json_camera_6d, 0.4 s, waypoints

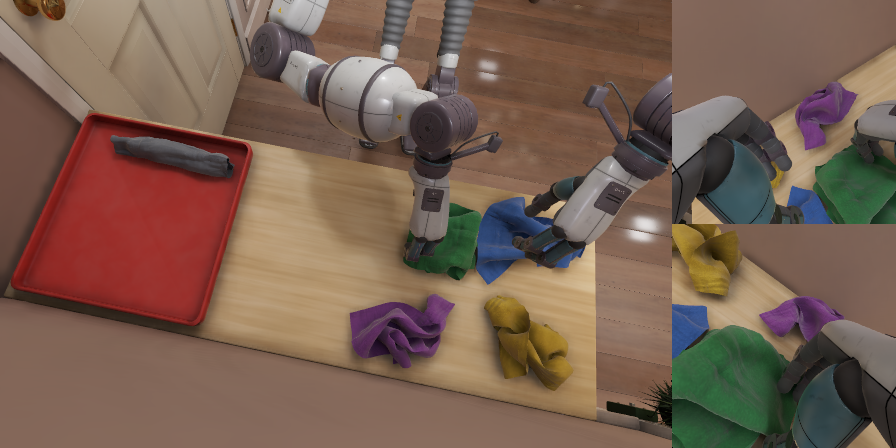R 172 14 775, -3 29 96, -13 95 -29, 50, tips 21 23 153, 30 93 155, 6 93 155. L 335 4 640, -19 22 96, 36 -89 28, 41, tips 21 -27 153, 30 -89 154, 6 -89 154. Base. Camera 765, 3 -29 -96
{"right": {"position": [0.172, 0.014, 0.775], "rotation": [0.991, 0.137, -0.010, -0.134, 0.948, -0.287], "gripper": 0.050, "thumb": [0.021, 0.023, 0.153], "index": [0.030, 0.093, 0.155], "middle": [0.006, 0.093, 0.155]}, "left": {"position": [0.335, 0.004, 0.640], "rotation": [-0.914, -0.394, -0.096, 0.356, -0.893, 0.275], "gripper": 0.041, "thumb": [0.021, -0.027, 0.153], "index": [0.030, -0.089, 0.154], "middle": [0.006, -0.089, 0.154]}, "base": [0.000, 0.000, 0.000]}

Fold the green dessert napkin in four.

{"right": {"position": [0.172, 0.015, 0.778], "rotation": [0.991, 0.137, -0.010, -0.134, 0.948, -0.288], "gripper": 0.050, "thumb": [0.021, 0.023, 0.153], "index": [0.030, 0.093, 0.155], "middle": [0.006, 0.092, 0.155]}, "left": {"position": [0.335, 0.004, 0.640], "rotation": [-0.914, -0.394, -0.096, 0.356, -0.893, 0.275], "gripper": 0.042, "thumb": [0.021, -0.027, 0.153], "index": [0.030, -0.089, 0.154], "middle": [0.006, -0.088, 0.154]}, "base": [0.000, 0.000, 0.000]}
